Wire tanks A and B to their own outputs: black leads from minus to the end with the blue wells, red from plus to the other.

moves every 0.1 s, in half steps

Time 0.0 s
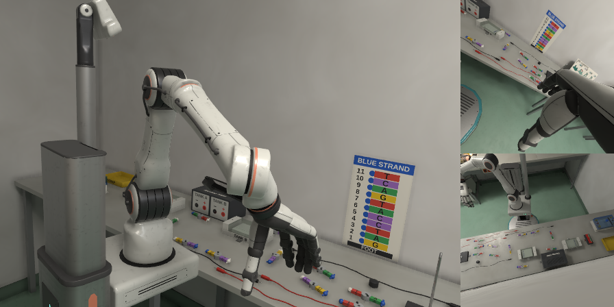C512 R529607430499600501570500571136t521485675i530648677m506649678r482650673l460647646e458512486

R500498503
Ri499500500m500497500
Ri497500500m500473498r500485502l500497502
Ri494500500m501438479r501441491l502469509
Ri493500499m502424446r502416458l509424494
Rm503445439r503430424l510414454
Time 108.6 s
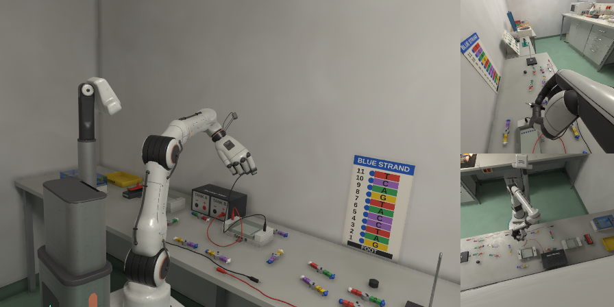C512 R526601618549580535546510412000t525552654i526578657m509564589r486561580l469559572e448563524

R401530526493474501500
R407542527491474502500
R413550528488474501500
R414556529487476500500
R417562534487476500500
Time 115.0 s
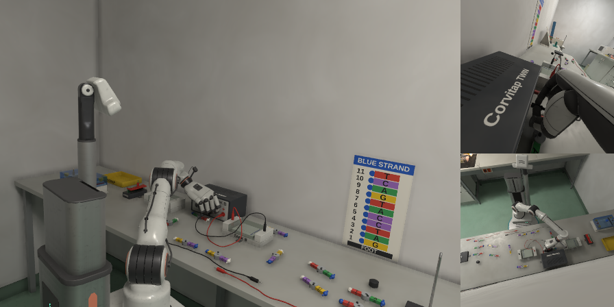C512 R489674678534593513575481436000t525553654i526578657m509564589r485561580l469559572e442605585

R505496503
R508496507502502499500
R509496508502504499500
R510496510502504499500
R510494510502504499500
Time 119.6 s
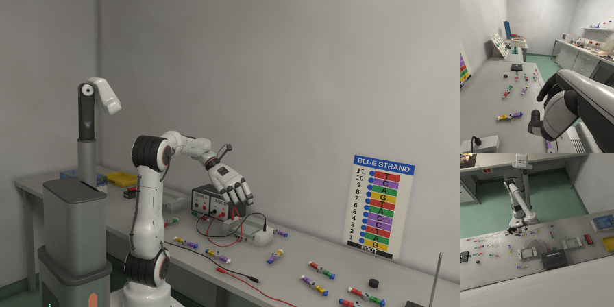C512 R523626588548588508543484411012t524543654i525591656m509562605r486557593l470555584e445562512

R562508416496526501500
R562508416496528501500
R560506415494530499500
R560508415494530499500
R558508419496530501500
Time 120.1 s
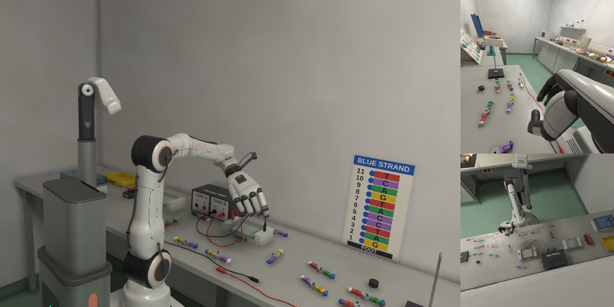C512 R541628562546588492518482403012t524543654i525591656m509562605r486557593l470555584e446562511

R548506435497524500500
R536502454497518500500
R518500478
R507500492
hold
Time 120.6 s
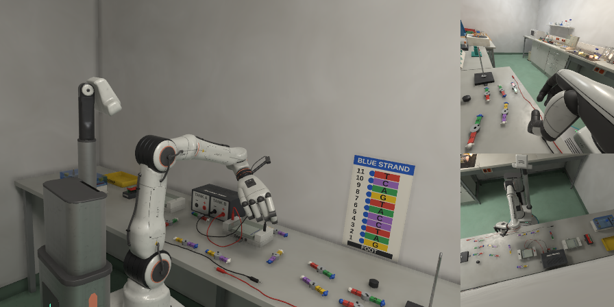C512 R547629553545588487508481402012t524543654i525591656m509562605r486557593l470555584e448562514

hold
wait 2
R500500500
R502500499
R502500499
hold
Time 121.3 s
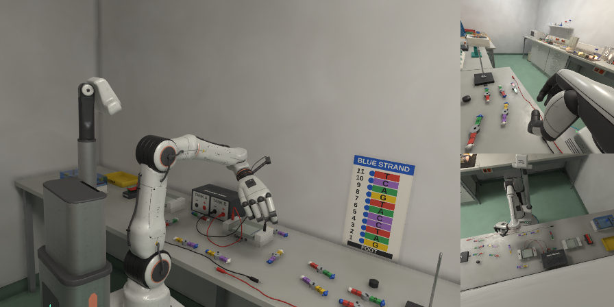C512 R547629553545588486508481402012t524543654i525591656m509562605r486557593l470555584e448562514

hold
B498503502
B493513509
B485527519
B478539526
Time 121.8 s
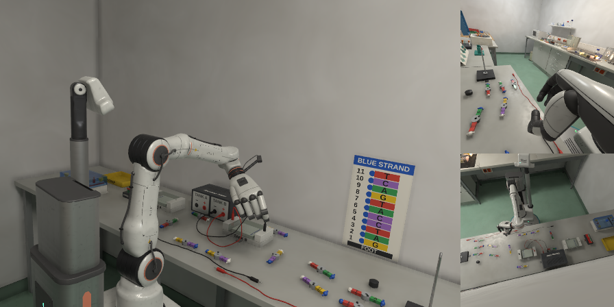C512 R537629560545589488512481403012t524543654i525591656m509562605r486557593l470555584e442562516

B474545530
B473546532
B475542530
B480534524
B487522516
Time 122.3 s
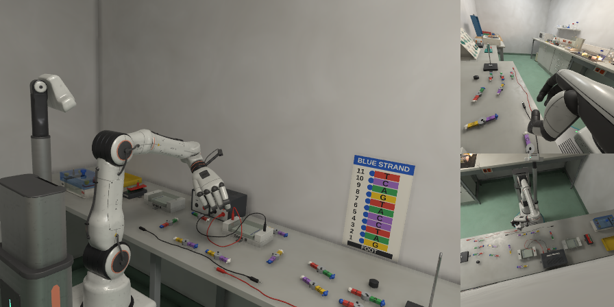C512 R505629576547588492521480404012t524543654i525591656m509562605r486557593l470555584e413562523

hold
hold
hold
hold
hold
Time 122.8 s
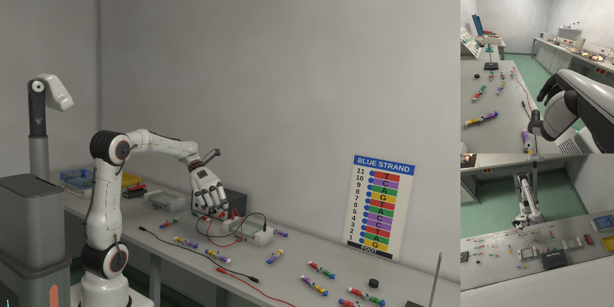C512 R503629577547588493522481404012t524543654i525591656m509562605r486557593l470555584e411562523

hold
hold
R502502496501498507500
R502504493501494517500
R505506491500490526500
R506510488500488533500
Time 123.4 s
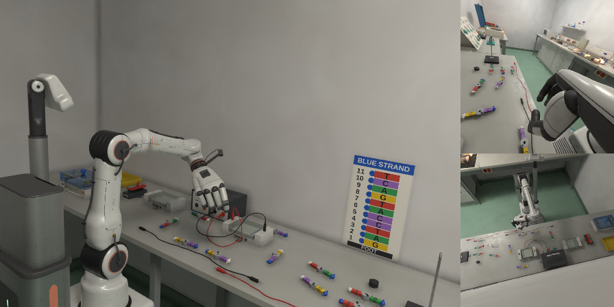C512 R503630576539592494527483405012t524543654i525591656m509562605r486557593l470555584e411562523

R507512487501486534500
R507510487503484533500
R507510487505482532500
R507510487506482531500
R507512487506482531500
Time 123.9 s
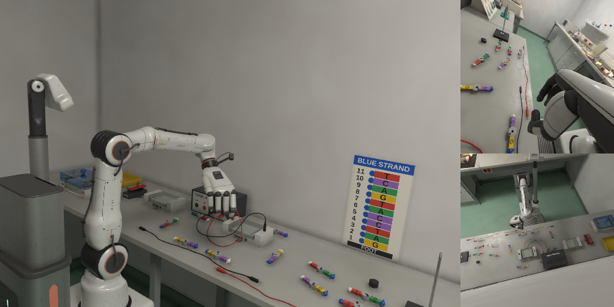C512 R503635573504600501546499411012t524543654i525591656m509562605r486557593l470555584e412562523

R507512487507480528500
R507512487508478527500
R505512486508478527500
R507512487510478525500
R507514487511478524500
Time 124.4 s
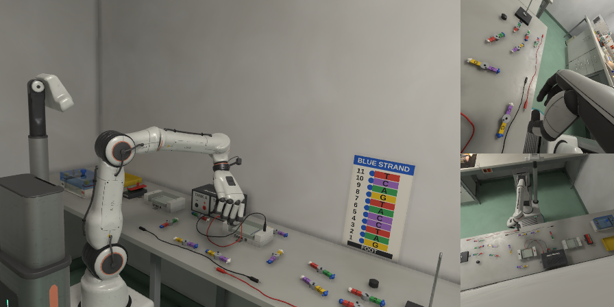C512 R503638570476597506560520423012t524543654i525591656m509562605r486557593l470555584e415562523

R507514487513476523500
R506514488514474522500
R506514485516474520500
R506514485515474519500
R507514487516472518500
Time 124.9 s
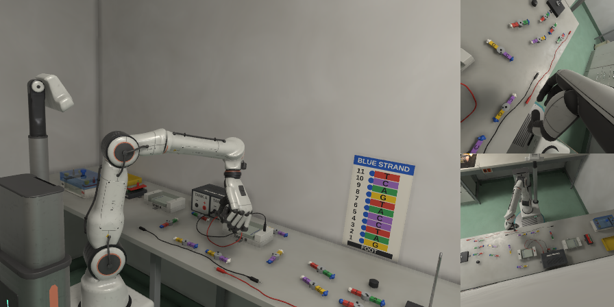C512 R504642567453588510570544443012t524543654i525591656m509562605r486557593l470555584e418563524

R506516488520472515500
R505516486520474512500
R505514486519474511500
R506514488520472510500
R506514488521472507500
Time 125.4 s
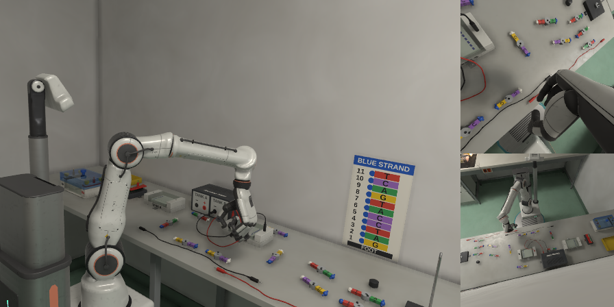C512 R505646564439578511574562473012t524543654i525591656m509562605r486557593l470555584e422563523

R505516486522472506500
R505516486522472503500
R505516486523472500500
R505514486523474500500
R505516486523474497500
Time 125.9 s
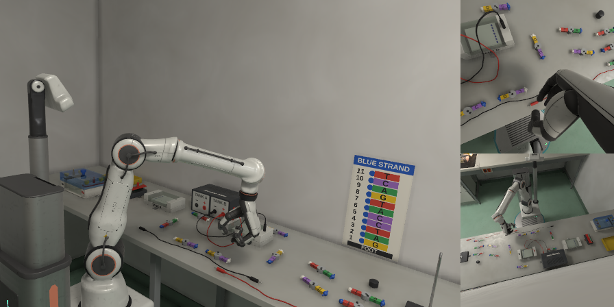C512 R506651560433574509574566508012t524543654i525591656m509562605r486557593l470555584e426564522

R504516489523474494500
R505514486524474492500
R505514486525474490500
R503516488524476489500
R505516486523476487500
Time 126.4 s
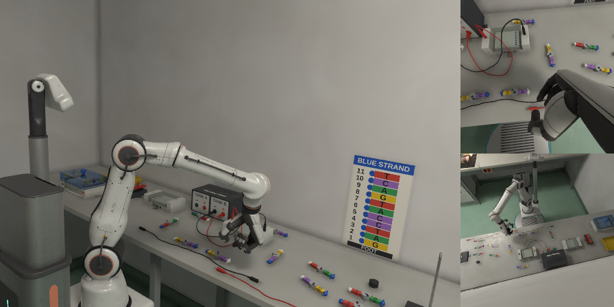C512 R508655557436576510572555542012t524543654i525591656m509562605r486557593l470555584e427564520

R505516486523478484500
R505516486522478480500
R502514486521478478500
R502514486520480477500
R502516486519482475500
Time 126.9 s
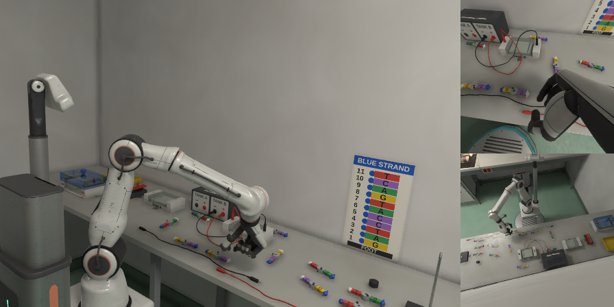C512 R510660554447584513568534565012t524543654i525591656m509562605r486557593l470555584e426564518

R502516486517484474500
R503516485516484472500
R503516485516486472500
R501512489512490476500
R499508493506494482500
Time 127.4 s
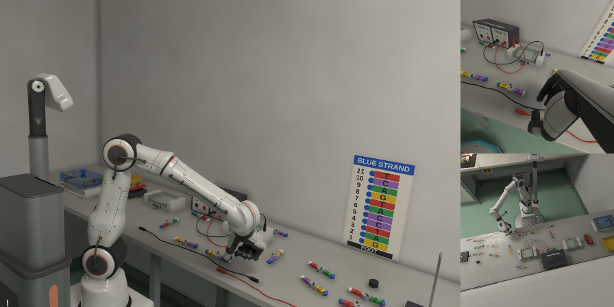C512 R512665550468593521562503579012t524543654i525591656m509562605r486557593l470555584e422563516

hold
hold
R500498500500500500500
hold
R500500500
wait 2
R498498501
hold
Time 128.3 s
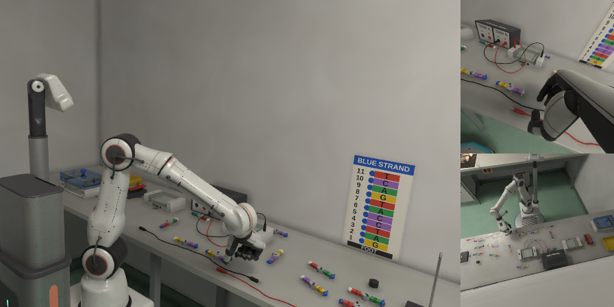C512 R512666550472593522561500579012t524543654i525591656m509562605r486557593l470555584e422563516

R498500501
hold
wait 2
R488508507
R473520514t501507498i501493498m500500498r500500498l500500499
R462534520t500502500i500498500m500500501r500500501l500500501
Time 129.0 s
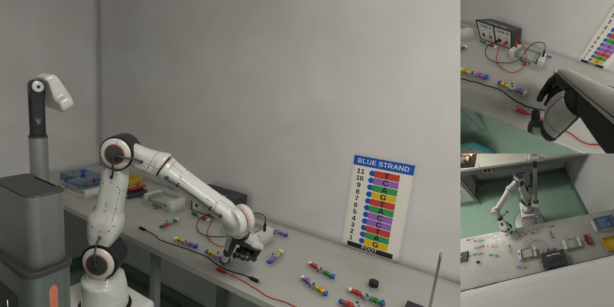C512 R509668552471593522561500579010t524544654i525590656m509562605r486557593l470555584e420563516

R459542522t501506498i501494498m500500499r500500499l500500499
R465546520t501513495i502488494m500500496r500500496l501501497
R477546513t500499500i500499500m500500501r501500500l501500500
R488536507t499495503i499505503r500500502
R496524501
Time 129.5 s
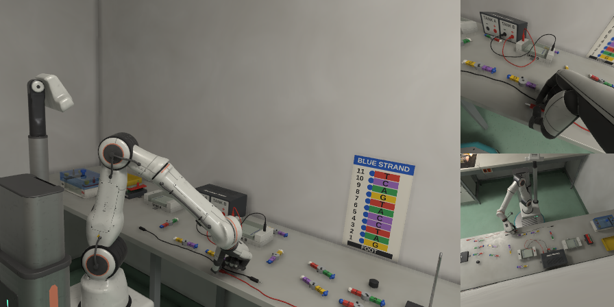C512 R502680556471593522561500579003t525549653i526584655m509561605r486557593l470555584e419563517

R500510500l500500501
R500502500
hold
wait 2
R500500500
R500504500
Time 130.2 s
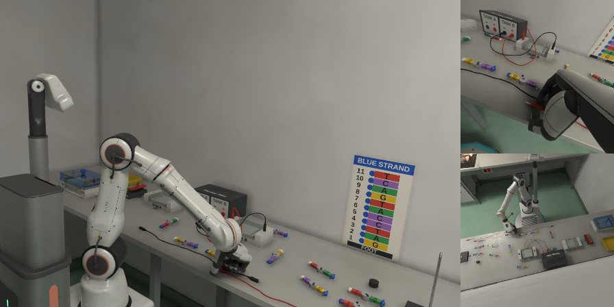C512 R502682556472593522561500579008t524546655i525588657m509562606r486557594l470555585e420563517

R500508500
R498510501
R497510500
R499498498
hold
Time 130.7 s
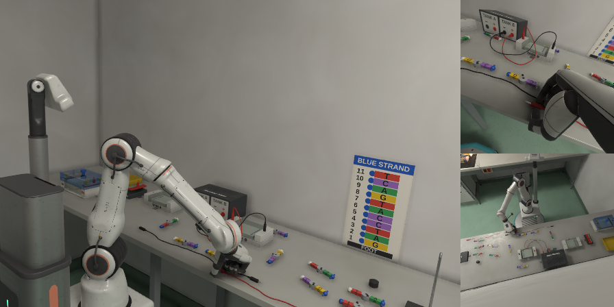C512 R502682556472593522561500579008t524546655i525588657m509562606r486557594l470555585e421563517

hold
hold
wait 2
Rt500505500i500497500
R498500501500498500500t500507500i500495500
hold
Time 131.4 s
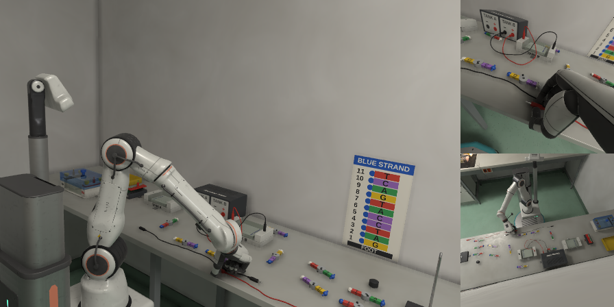C512 R502683556472593522560500580001t524551655i525585657m509561606r486557594l470555585e421563517

Ri500495500
Rt500502500i501495500
Rt500502500i501495500
Rt500503500i501494500
Rt500502498i500496498m500500499
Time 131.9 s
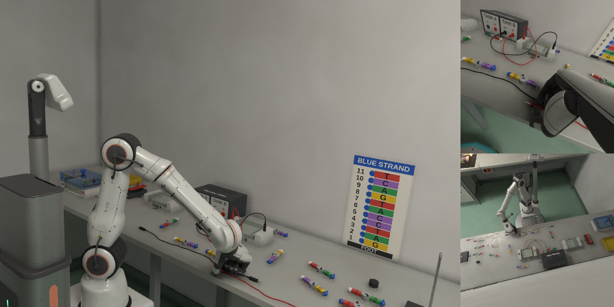C512 R502682556472593522560500580000t524554655i526581658m509561606r486557594l470555585e421563517

Rt501506497i501493496m500500496r500500497l500501497
Rt501504498i501495497r500500496
Rt501505498i501495498m500500496r500500496l501500496
Ri501494498m500500496r500501496l501500497
R499502498t501506497i501494497m500500496
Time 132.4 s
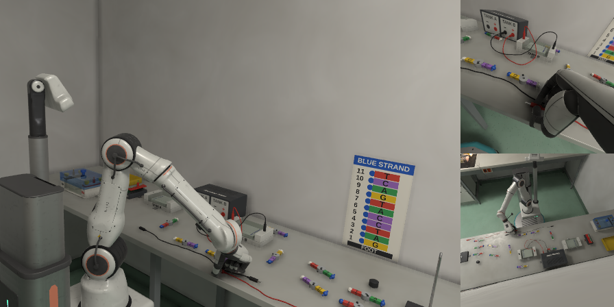C512 R502683556472593522560500580000t524553655i526580657m509562599r486558588l470556580e421563517

Ri501493497m500501497r500501497l500501498
hold
Rt501508497i501492496m500501498r500501497l500501498
hold
R498498501t501509496i502491495m500500497r500501498l500501498
R496494501500502500500
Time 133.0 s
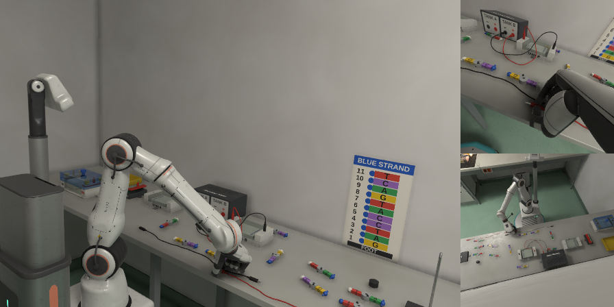C512 R502682556472593522560500580000t524554655i526580657m509563596r486559585l469558577e421563517

R489492506t501510495i502490495m500500497r499501498l501500498
R475494517m500501497r499501497l501501498
R460496526t501506497i501493497m500501496r500501496l500501497
R452498530r500501497
R452500533r500501498
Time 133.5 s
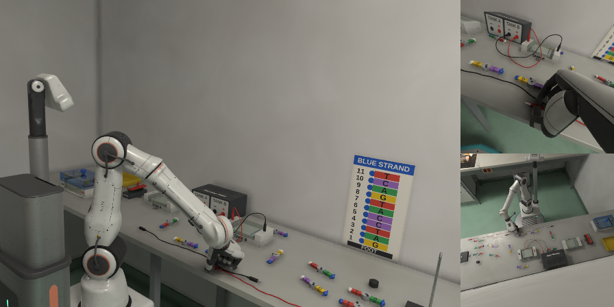C512 R494681561472593522561500579000t524554655i526580657m509564590r486560581l469559573e413562518

R453500531t501507497i501492496m500500499
R458500528t501509496i501491495
R471504518t501510495i501490494
R485506510t501511495i502489494
Rt501507496i502492496r500501499l500501499
